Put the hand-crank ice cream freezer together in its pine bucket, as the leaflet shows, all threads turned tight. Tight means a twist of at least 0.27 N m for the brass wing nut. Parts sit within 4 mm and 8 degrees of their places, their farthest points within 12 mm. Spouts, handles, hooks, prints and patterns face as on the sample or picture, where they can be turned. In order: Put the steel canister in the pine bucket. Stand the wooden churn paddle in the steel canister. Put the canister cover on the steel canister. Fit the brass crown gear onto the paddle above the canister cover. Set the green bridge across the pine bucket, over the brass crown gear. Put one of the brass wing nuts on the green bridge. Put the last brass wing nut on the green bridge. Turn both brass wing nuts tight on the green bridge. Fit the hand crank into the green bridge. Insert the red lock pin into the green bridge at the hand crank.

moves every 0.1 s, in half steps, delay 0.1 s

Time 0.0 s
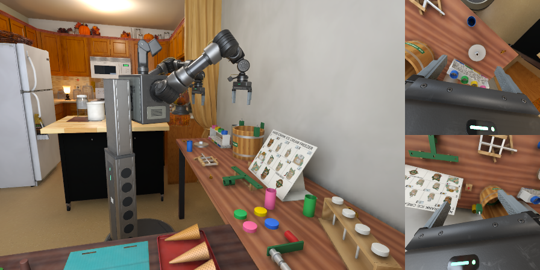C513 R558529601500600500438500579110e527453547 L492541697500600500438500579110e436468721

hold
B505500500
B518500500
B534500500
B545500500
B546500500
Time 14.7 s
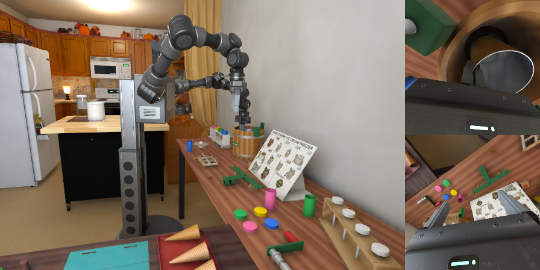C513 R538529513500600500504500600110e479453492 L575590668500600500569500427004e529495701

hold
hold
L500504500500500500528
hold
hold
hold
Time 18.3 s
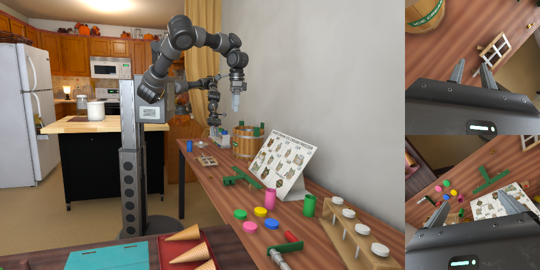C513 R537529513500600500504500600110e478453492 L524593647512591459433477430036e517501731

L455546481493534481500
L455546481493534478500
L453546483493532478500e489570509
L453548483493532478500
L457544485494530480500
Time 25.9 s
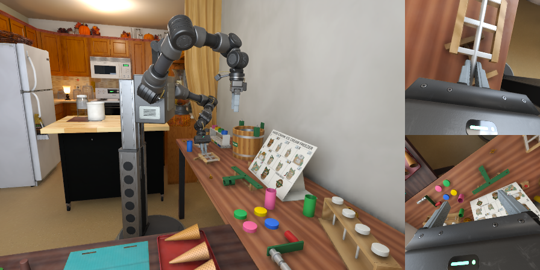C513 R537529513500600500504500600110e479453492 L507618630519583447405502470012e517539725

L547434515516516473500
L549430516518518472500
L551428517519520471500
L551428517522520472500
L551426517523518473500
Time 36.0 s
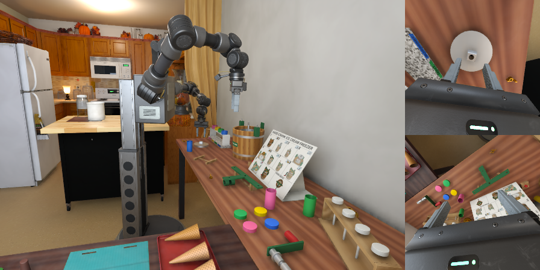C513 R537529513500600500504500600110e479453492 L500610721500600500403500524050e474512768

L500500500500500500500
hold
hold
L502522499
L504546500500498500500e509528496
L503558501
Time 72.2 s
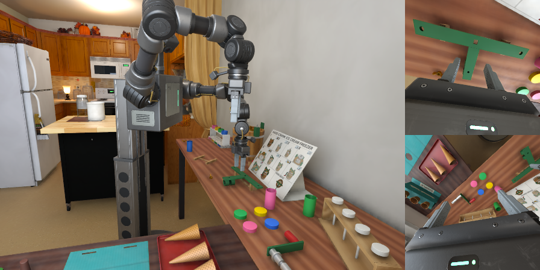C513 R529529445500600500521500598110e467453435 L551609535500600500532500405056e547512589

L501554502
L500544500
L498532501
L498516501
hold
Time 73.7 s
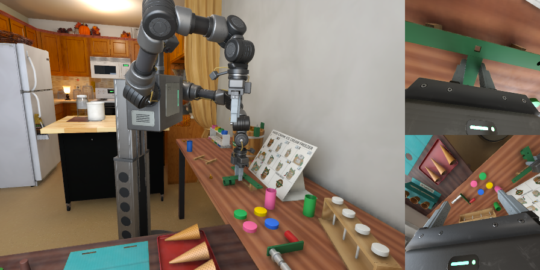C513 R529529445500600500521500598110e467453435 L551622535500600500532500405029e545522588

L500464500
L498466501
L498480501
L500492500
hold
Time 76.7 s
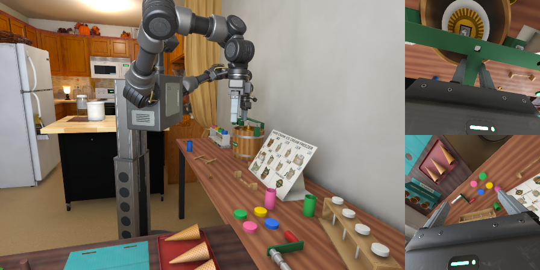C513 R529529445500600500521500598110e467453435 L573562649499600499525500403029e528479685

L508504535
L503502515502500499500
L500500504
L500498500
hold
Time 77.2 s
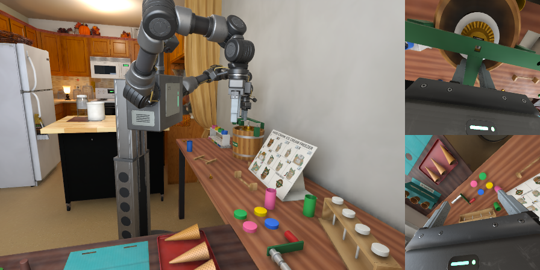C513 R529529445500600500521500598110e467453435 L575563656499600500524500403029e525481689

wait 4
L499498498
hold
L499500498
hold
hold
L499504498
L501512497500502500500
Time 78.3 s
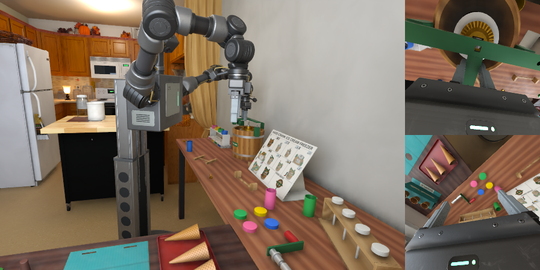C513 R529529445500600500521500598110e467453435 L575563656499600500524500403029e525481689

L499520498
L500524500
L500528500
L500528500
L500518500
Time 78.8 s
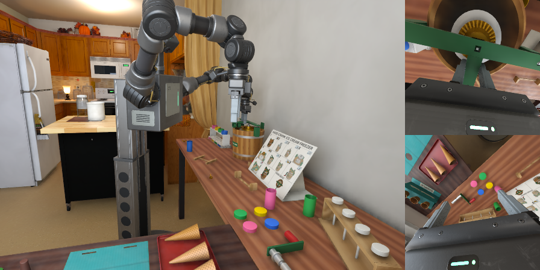C513 R529529445500600500521500598110e467453435 L575569656499600500524500403029e526483689

hold
hold
hold
hold
L498502501501500502527
hold
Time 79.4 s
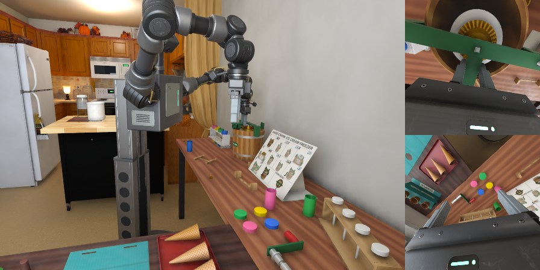C513 R529529445500600500521500598110e467453435 L575571655500600500523500403029e527485689

L500500500
hold
hold
hold
L500488500
L500464500
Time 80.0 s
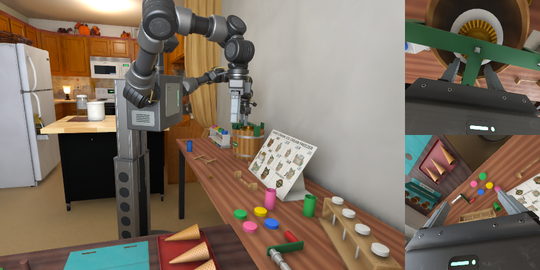C513 R529529445500600500521500598110e467453435 L575571656499600500523501403056e527485688

L502440499
L503422498e488454489
L522428493e500442467
L554452484500498500500e524454442
L571476478e539476432
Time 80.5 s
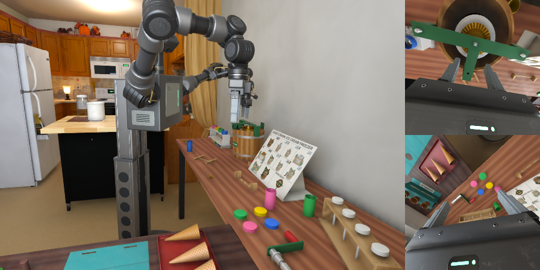C513 R529529445500600500521500598110e467453435 L578555655499600500524500403056e527473682

L565490479
L545494488
L517498496
hold
hold
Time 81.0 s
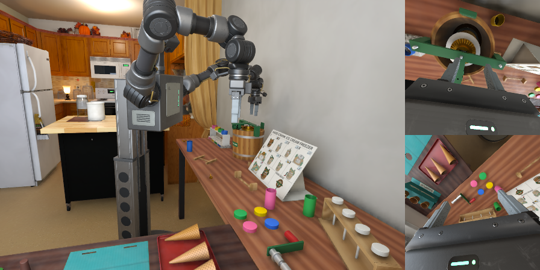C513 R529530445500600500521500598110e467453435 L590552651499600500524500403056e533472672

hold
hold
hold
L503500501
L501500502
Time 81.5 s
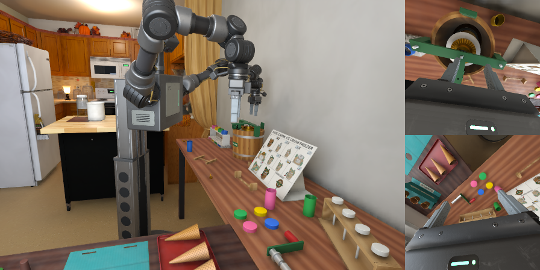C513 R529529445500600500521500598110e467453435 L590552651499600500524500403056e533472673

hold
hold
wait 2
R498498497
R494496490501502497500
R489494483502504496500
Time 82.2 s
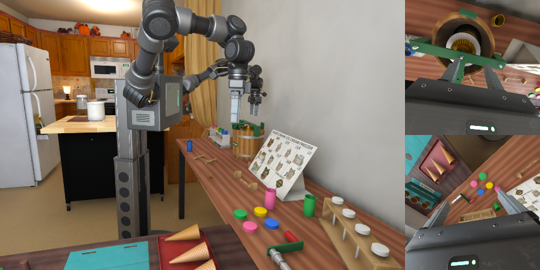C513 R529529445500600500521500598110e467453435 L590553651499600500524500403056e533473672

R485492476501504494500
R482490471503504493500
R477488467503506493500
R472488461503506491500
R469490458504508488500e439512472
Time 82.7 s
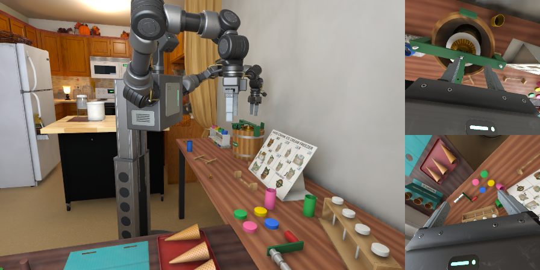C513 R524527437506600502526496597110e456455429 L590553651499600500524500403056e533473672

R465494456507508488500e434516471
R460498457509508487500e432526468
R460502457510506486500e427536464
R460508459509506485500e427546464
R461514466511506484500e427554464
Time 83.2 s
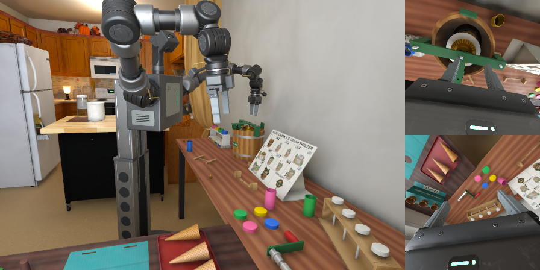C513 R515526427517598508530487594110e441461422 L590553651499600500524500403056e533473672

R463522472514504484500e428566463
R468528480515502483500e435576466
R475538490517500482500e441588467
R484542501518496479500e449602469
R496546512519494478500e461608473
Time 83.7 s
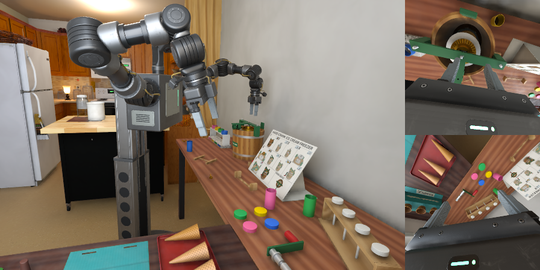C513 R506533420534591522529468590110e421485410 L590552651499600500524500403056e533473672

R508548528519490478500e480618477
R523546543518484476500e498620482
R535544558517476475500e516624488
R550538575514468470500e536620493
R562532596508456464500e559618500
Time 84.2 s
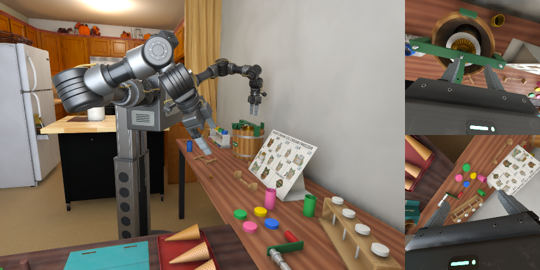C513 R510544429547579540510450586110e420510406 L590552651499600500524500403056e533473672

R566526610502444458500e575602506
R569514627495432451500e594588513
R568504639487422442500
R561494646482418435500
R552486647480418432500e615536531
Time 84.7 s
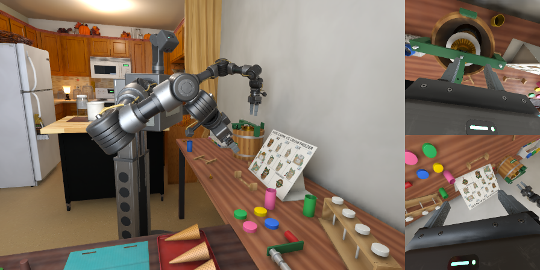C513 R527550459545560566445460574110e441536409 L590552651499600500524500403056e533473672

R539480646478418429500e614514534
R528474646477418427500e615500538
R518472646477418424500e616490544
R508470645476418422500e614474548
R495472641476418422500e613458553
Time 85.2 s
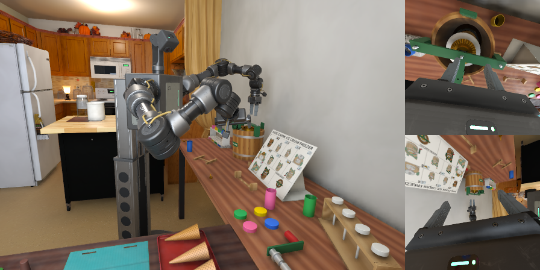C513 R537544502521552583405531505110e479539422 L590552651499600500524500403056e533473672

R487474635477416424500e607448559
R477480624480418428500e597440562
R468486613480418428500e590432566
R463492602479418430500e579422568
R461498591479418435500e571418573
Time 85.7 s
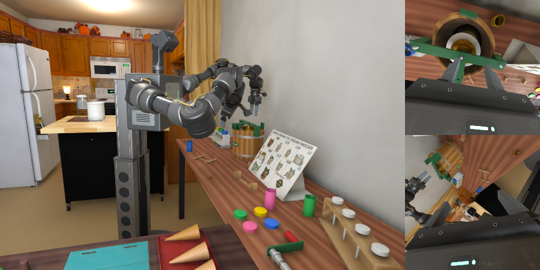C513 R532539533499561579458571444110e500526435 L590553651499600500524500403056e533473672

R460506578480420439500e559416574
R460512566479420442500e551414572
R461516554479422445500e540412574
R464524540478426450500e530416573
R471524528477430457500e522418571
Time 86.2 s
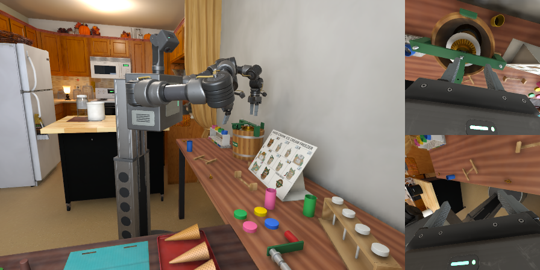C513 R522541553486580559546558432110e515503455 L590553651499600500524500403056e533473672

R474526519478432462500e514420570
R478526510477436465500e507426567
R482524502478440469500e502430565
R488522496477444475500e498436563
R492520491477450479500e495444558
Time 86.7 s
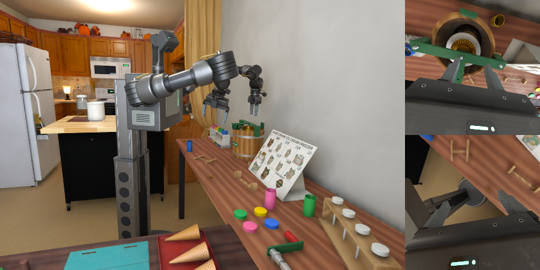C513 R515549557489595530594519472110e518480476 L590552651499600500524500403056e533473672

R495520489479454482500e491450553
R499516487480458484500e490454547
R500514486482464488500e489460543
R502510484484470489500e491468537
R503508486486476493500e491474530
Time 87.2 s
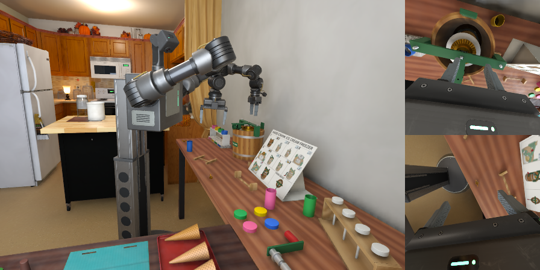C513 R515553554496600509600503509110e516469488 L590552651499600500524500403056e533473672

R502506489490480495500e492480524
R502504492492486495500e493484519
R500502493493490497500
hold
hold
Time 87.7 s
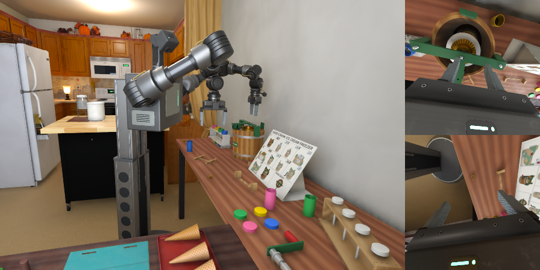C513 R515555552500600500597500522110e514465492 L590553651499600500524500403056e533473672

hold
R500528500500500500460
R500558500500500500460
R500586500500500500460
R501600502502500499460
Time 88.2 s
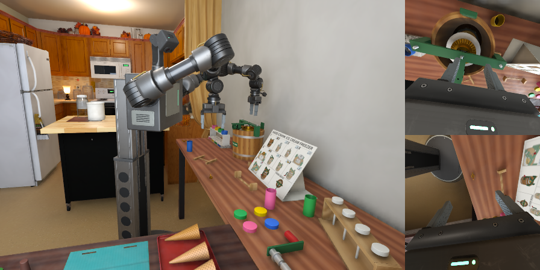C513 R515562551500600500597500523086e518473495 L590552651499600500524500403056e533473672

R500610500502500499461
R500610500e529582519
R500610500e523580521
R500610500e519586519
R500608500
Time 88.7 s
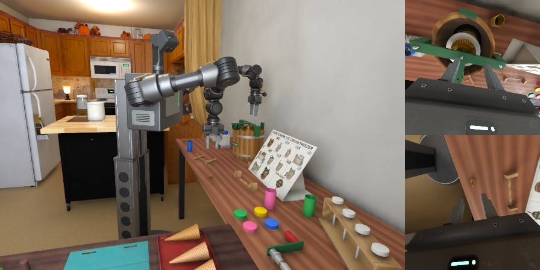C513 R516592552500600500597500523040e526495499 L590553651499600500524500403056e533473672

R500604500
R500584500
R500558500
R500530500
R497516499
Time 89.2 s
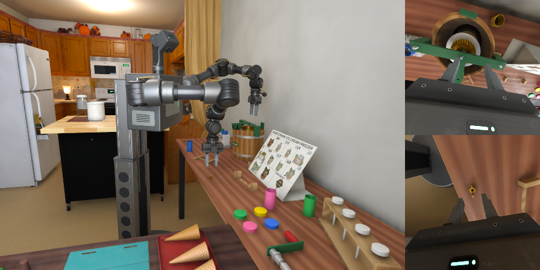C513 R516612552500600500597500523040e527511501 L590553651499600500524500403056e533473672

hold
hold
hold
hold
hold
R501522497500508500500
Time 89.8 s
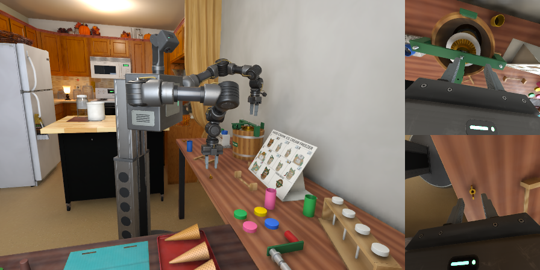C513 R515615552500600500597500523040e527512501 L590553651499600500524500403056e533473672

R502546496500514500500
R501558497500512500500
R499554498500508500500
R500544500
R500532500
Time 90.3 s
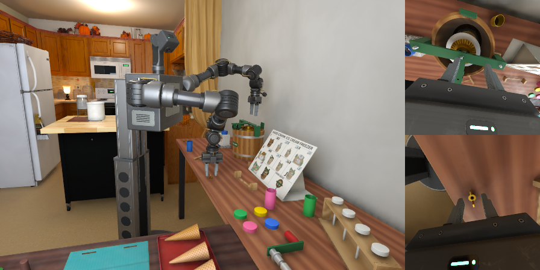C513 R516626551500600500599500514040e527522502 L590553651499600500524500403056e533473672

R500516500
hold
R500500500
R500500500500500500460
hold
hold
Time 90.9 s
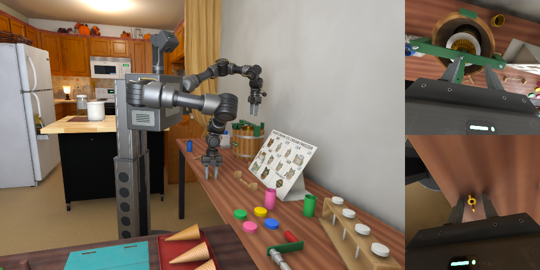C513 R516629551500600500599500514027e526525502 L590553651499600500524500403056e533473672

hold
hold
hold
R499492498
R499478498
R500468500
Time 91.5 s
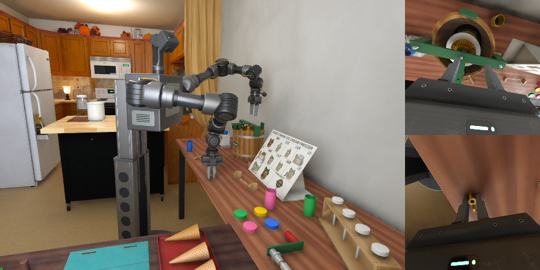C513 R516628551500600500599500514017e527525502 L590553651499600500524500403056e533473672

R500468500
R500476500
hold
R500496500
hold
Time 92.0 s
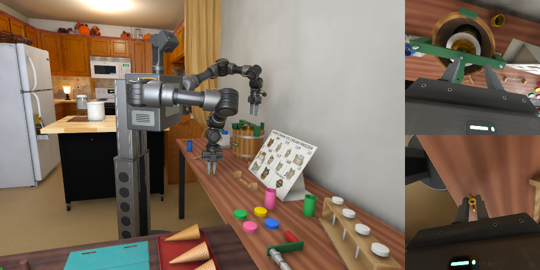C513 R516622551500600500599500514017e527520501 L590553651499600500524500403056e533473672

hold
R511484484500506500500
R522466464500512500500
R534448445500518500500
R539438435500520500500
R543432430500522500500e489434424
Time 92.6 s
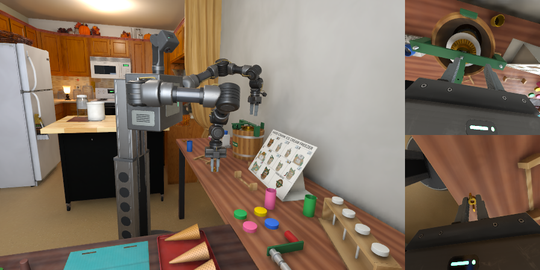C513 R521614543500600500600500505017e527514494 L590553651499600500524500403056e533473672

R543432430500524500500e483434430
R543432430500524500500
R544432429500524500500
R546432430500524500500
R544432431500524500500
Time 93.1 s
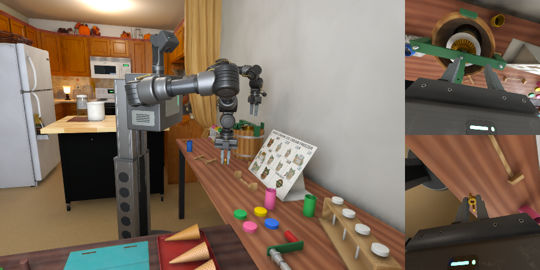C513 R533596524500600501599500483017e522498474 L590553651499600500524500403056e533473672

R543432430498522501500
R543432430498522501500
R544432431500524500500
R544434431500524500500
R546434430500522500500
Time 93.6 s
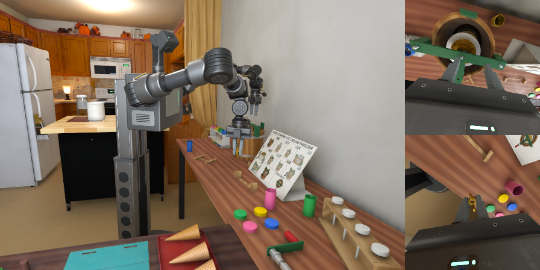C513 R544578506500600501593500462017e514486460 L590553651499600500524500403056e533473672

R543432430499522498500
R542432432499522498500
R540438436498522501500e481462496
R535450447498518501500e485460507
R527462461500514500500e488464510
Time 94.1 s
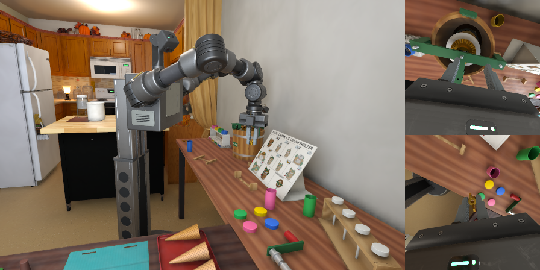C513 R555561488500600501583501444017e507476454 L590552651499600500524500403056e533473672

R513478480
R505492492499502498500
hold
R500500500
hold
B500500506
